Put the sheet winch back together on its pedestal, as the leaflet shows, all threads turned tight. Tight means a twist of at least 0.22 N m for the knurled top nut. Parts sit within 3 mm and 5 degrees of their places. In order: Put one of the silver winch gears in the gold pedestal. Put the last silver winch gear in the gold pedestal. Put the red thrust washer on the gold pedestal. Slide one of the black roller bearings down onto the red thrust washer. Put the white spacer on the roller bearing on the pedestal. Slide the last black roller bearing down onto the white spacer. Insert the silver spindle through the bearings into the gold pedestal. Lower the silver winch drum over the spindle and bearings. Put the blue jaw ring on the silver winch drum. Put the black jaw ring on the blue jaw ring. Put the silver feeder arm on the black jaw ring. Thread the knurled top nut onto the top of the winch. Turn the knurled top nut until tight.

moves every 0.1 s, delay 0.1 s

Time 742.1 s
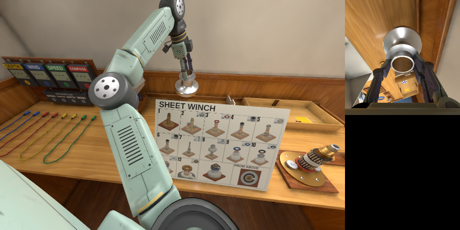C543 R519557394530594514529477593055e464542314

B472460499
B470458499
B471459500
B472461500
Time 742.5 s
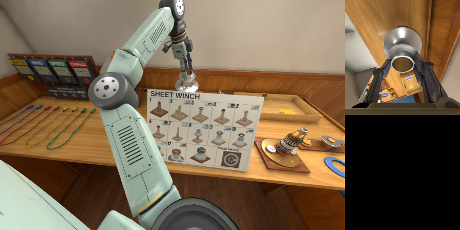C543 R519557394530594514529477593055e464542314

B473463500
B477468500
B481474500
B485480500
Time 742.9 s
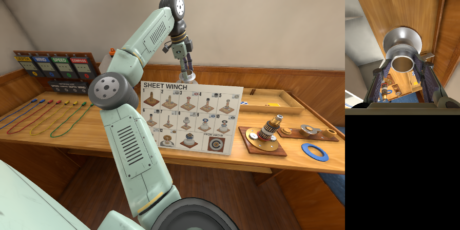C542 R519556394530594514529477593055e464542315

B490486500
B494492500
hold
hold
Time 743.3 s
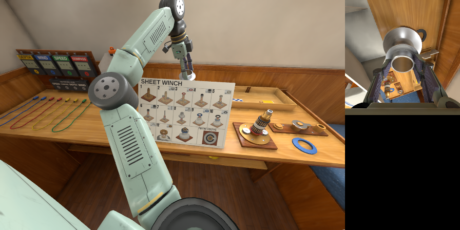C542 R519557394530594514529477593055e464542315

R499499500
hold
hold
hold
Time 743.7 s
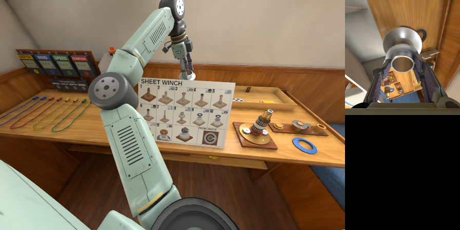C543 R519557394530594514529477593055e464542314

R513498500500500500500
R527497501499499500500
R542497501498499501500
R550498501497498501500
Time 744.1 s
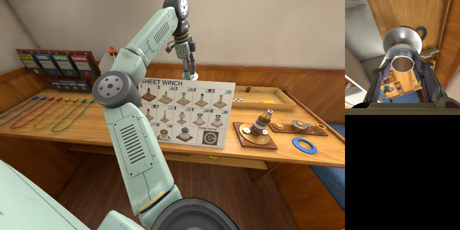C543 R524557394530594513529478593055e467541316

R553498500498498500500
R554498498498498500500
R553498496498498501500
R554499494497498501500
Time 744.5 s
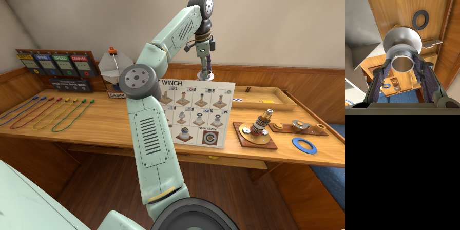C543 R546556394529595510526482595055e482539322

R553500491497497500500
R552500488498497500500
R551498484498498500500
R549497480497498500500
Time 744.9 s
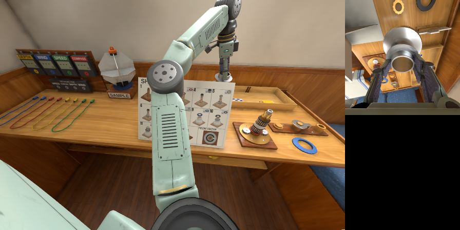C543 R568557391527596506523487597055e499538325

R545495471497499500500
R537492464497499500500
R529485458497499500500
R524481454497500500500
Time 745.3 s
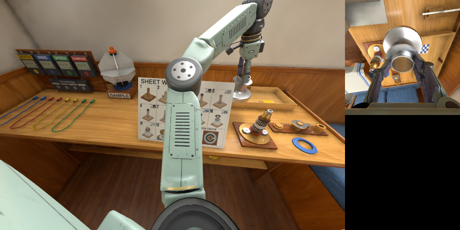C543 R587556379526596503521492597055e509536324

R519480454497503500500
R519480452497505500500
R521485454497507501500
R523492456497508501500
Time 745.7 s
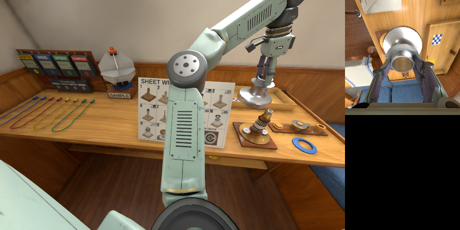C543 R596549360526597498523496597055e511531321

R519499467498508500500e510503501
R512502479499506500500e507505503
R506503490499504500500e504504502
R503502495e502502501
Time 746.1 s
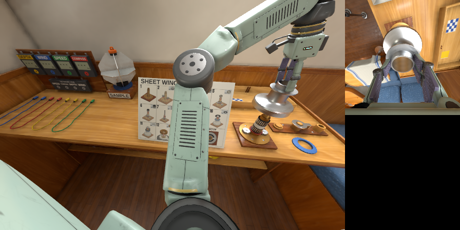C542 R604548346524597493534499594055e515531321

R501502498e500501501
R500501499e499500500
R499500500499500500500e499500500
hold
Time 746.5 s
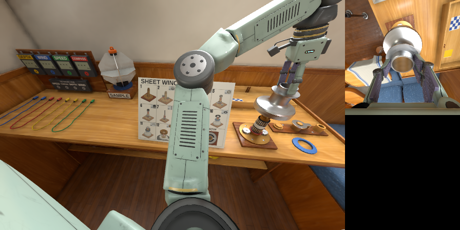C543 R605549344524597492535499594055e515532322

hold
hold
R499505500
R499513500
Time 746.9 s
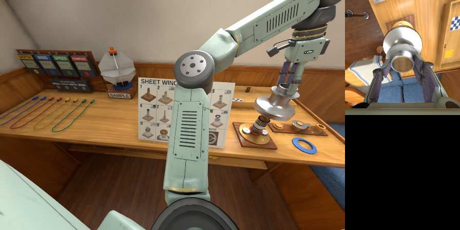C543 R605550344524597491535500594055e514532322

R499521500
R499523500
R499525499
R499525500
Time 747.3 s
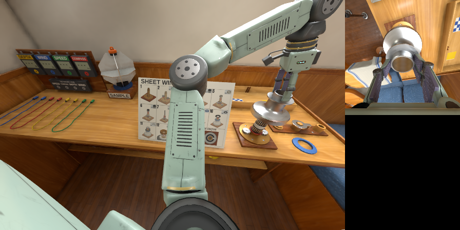C543 R605558344524597491535500594055e511535324

R500523500499500499500
R500521500
R500518499
R500515499
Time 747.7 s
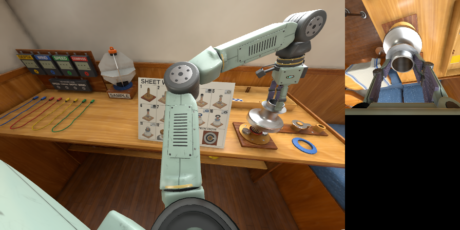C543 R605569344525596490535500594055e508540326

R500518499
R499523500500500500500
R499527500
R500527500
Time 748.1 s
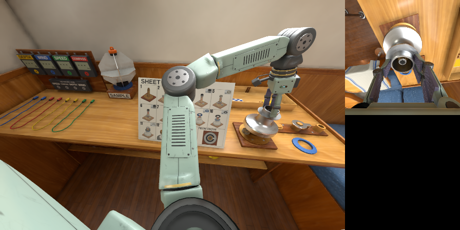C542 R605578344525596490535500594055e506543328

R500521500
R500514499
R499506499
hold
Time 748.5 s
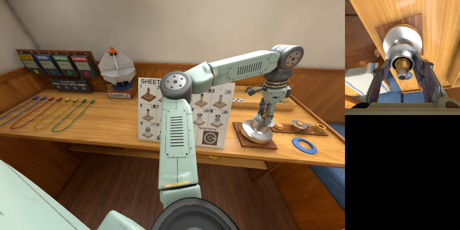C543 R605587344525596490535500594055e504548330

hold
R500501500500500500540
R500501500500500500540
R500501500500500500540
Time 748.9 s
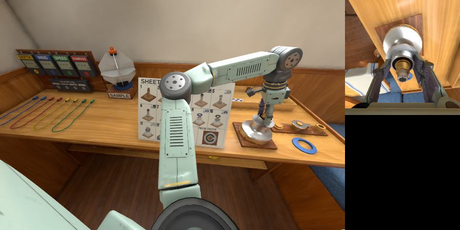C542 R605588344525596491535500594055e504548330

R500500500500500500540
R500500500500500500540
R500500500500500500536
hold
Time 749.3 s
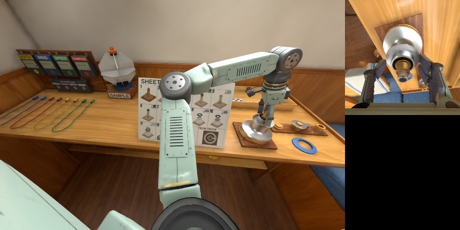C542 R605588344525596491535500594084e504548330

hold
hold
hold
hold
